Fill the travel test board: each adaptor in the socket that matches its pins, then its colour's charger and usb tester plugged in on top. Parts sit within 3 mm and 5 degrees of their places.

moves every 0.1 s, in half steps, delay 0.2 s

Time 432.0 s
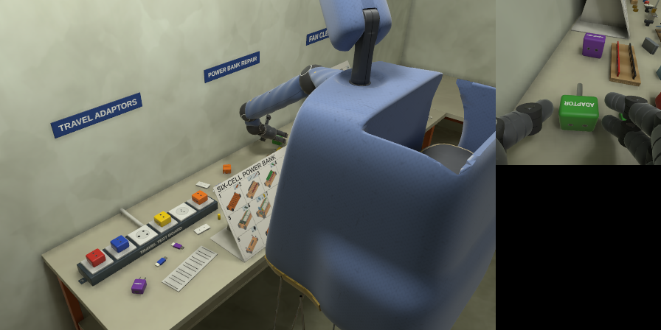C533 R533772746545554571584500446061t500458676i515541678m485541678e559652630

R500504496
R500502496
hold
hold
hold
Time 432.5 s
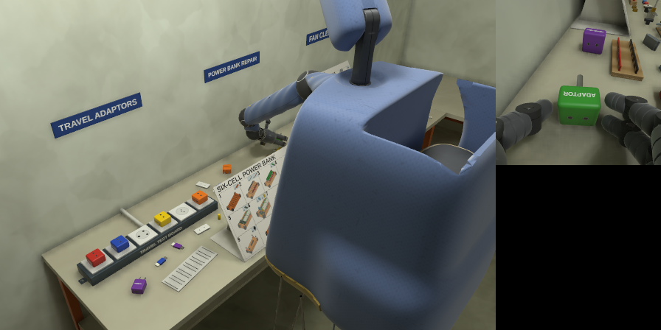C533 R533774746545554571584500446061t500457676i515541678m485541678e558654629

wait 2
Rt500505500i500495500m500495500
hold
Ri500495500m500495500
Rt500505500i500495500m500495500
Rt500504500i500495500m500495500
Rt500504500i500495500m500495500
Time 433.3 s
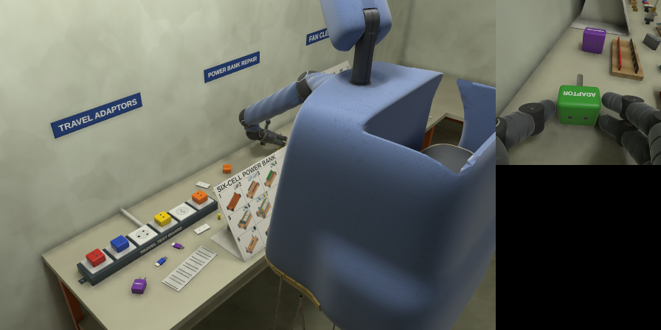C533 R533774746545554571584500446051t500462676i515536678m485536678e558654629

Rt500499500i500499500m500500499
Rt500511498i500492498m500492498
Rt500526491i500481494m500481494
Rt500539483i500470489m500470490
Rt500539483i500469489m500469490
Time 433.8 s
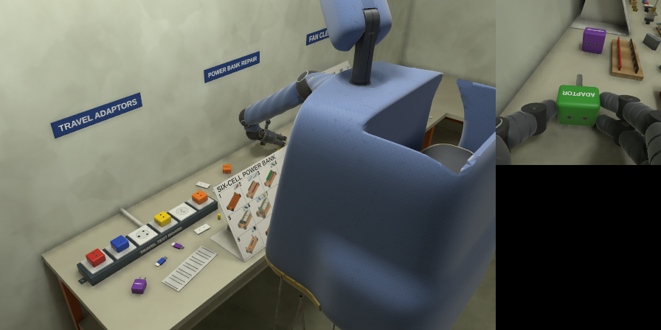C533 R533774746545554571584500446044t500466676i515533678m485533677e558654629

Ri500468489m500468489
hold
hold
R500478496
R500460496
R500442496
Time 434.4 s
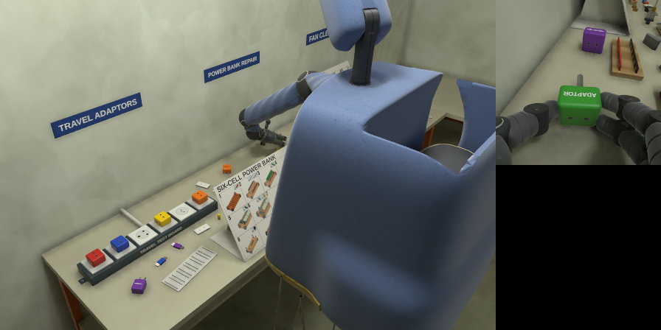C533 R533773746545554571584500446043t500467675i515533678m485533677e559653630

R500430488
R504418465
R506418443
R508434431
R506456430
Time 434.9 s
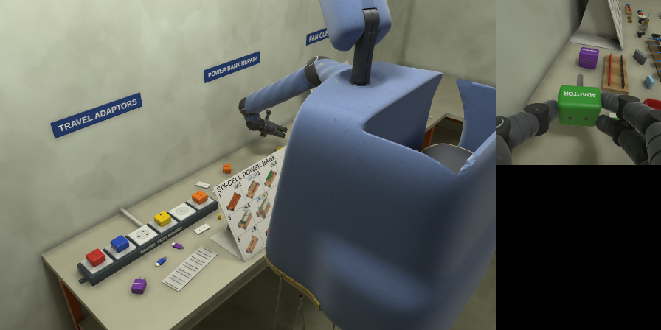C533 R534756739544554571585501447043t500467675i515533678m485533677e570638635

R504472438
R504482449
R504490470
hold
R499496495
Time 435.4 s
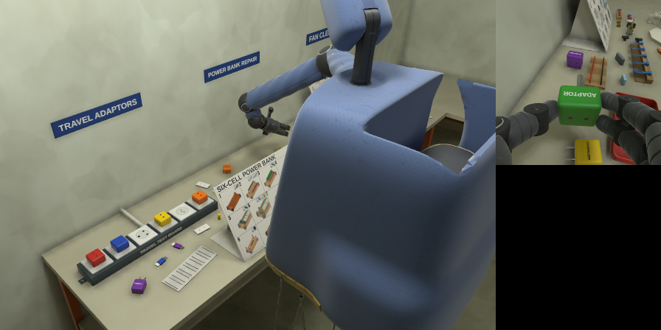C533 R535749726544554571585501447043t500467675i515533678m485533677e577633637

hold
hold
B498506505
B496517513
B493530521
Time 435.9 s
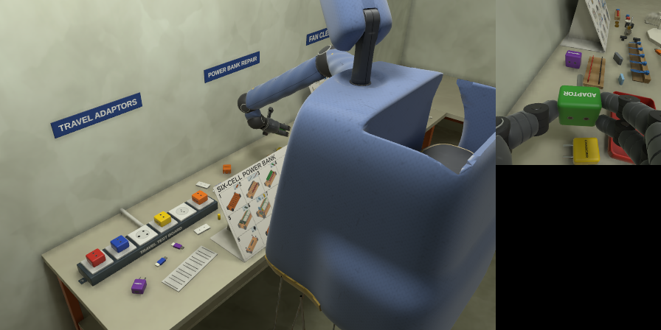C533 R532750725544555571585500447043t500467675i515533678m485533677e575633636

B490541529
B486550537
B484557542
B483562546
B483564548
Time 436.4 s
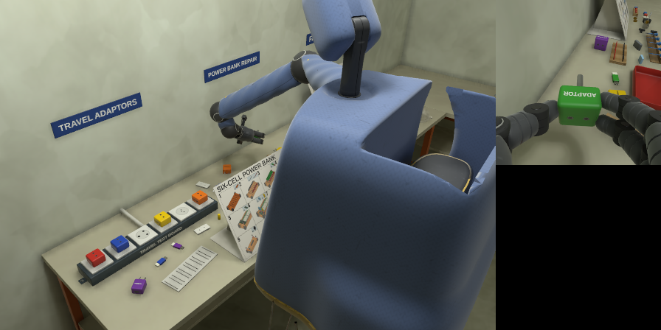C533 R491749699536554576590500457043t500467675i515533678m485533677e543632616

B482564548
B483560545
B485553540
B488546534
B491536527
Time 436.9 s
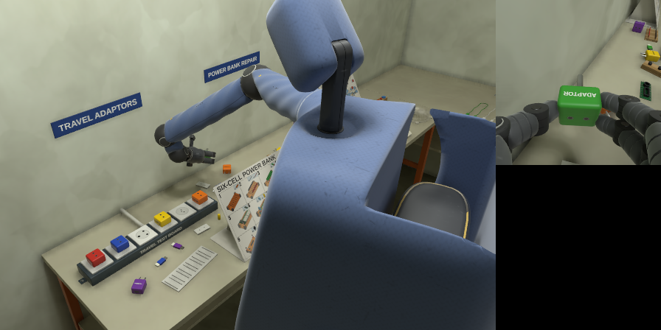C533 R436749654524554581596500472043t500467675i515533678m485533677e501633581

B494524518
B497512509
hold
hold
hold
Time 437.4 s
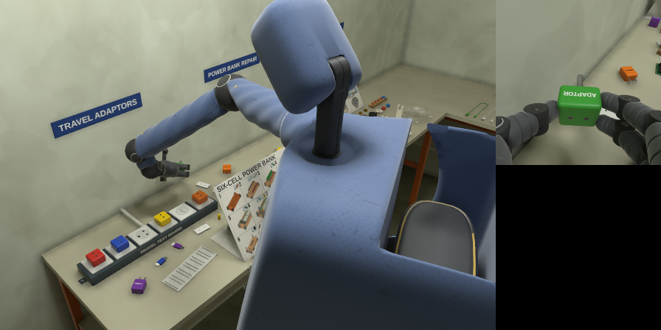C533 R419749637519554582597500477043t500467675i515533678m485533677e487633567

hold
hold
hold
hold
hold
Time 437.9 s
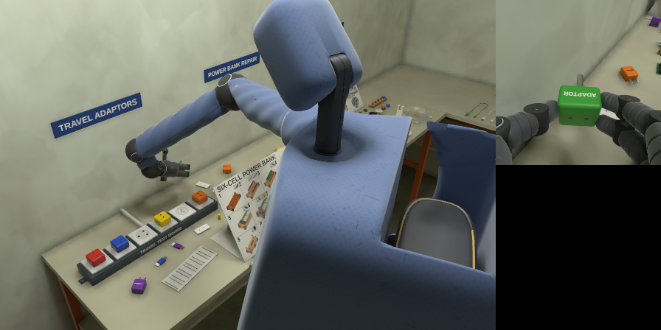C533 R418749636519554582597500478043t500467675i515533678m485533677e487633567

R497484482
R491468464501502503500
R482452443502516520500e479480492
R479448432503532539500e461462484
R475456428506542550500e437444473
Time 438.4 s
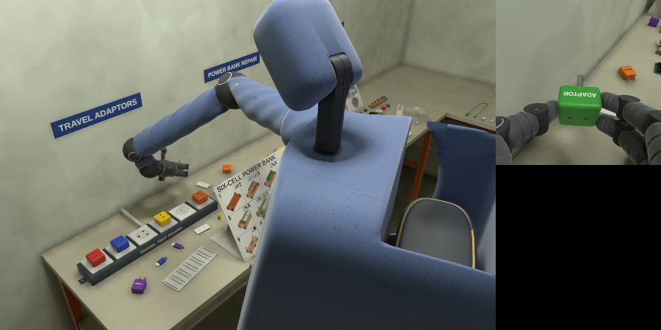C533 R417744631519555581596506474043t500467675i515533678m485533677e486630567

R478468431507548555500e430438466
R478476434508552558500e436446467
R481478438507558560500e444458469
R482486436507560560500
R482486436510564562500
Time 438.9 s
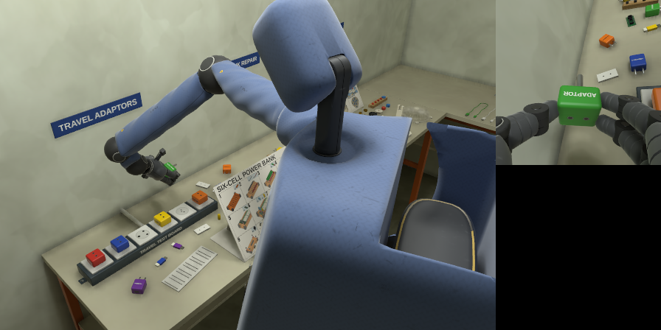C533 R411737611523563574556554437043t500467675i515533678m485533677e473614560

R482494436511566560500e450470463
R478490438513568561500e448468462
R477492436513572561500e462482471
R481494438514574559500e464494474
R483498439515574557500e468500476
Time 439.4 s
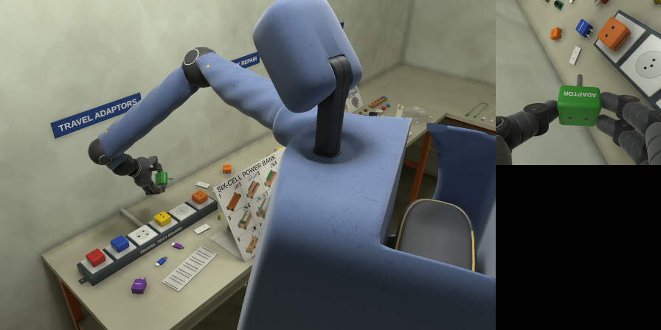C533 R406736597528570566485571431043t500467675i515533678m485533677e463606553

R480496439516574556500e469494475
R481502438515576553500e469502475
R479498437516578551500e472500477
R478500434517580550500e469506475
R479506432519580546500e470514476
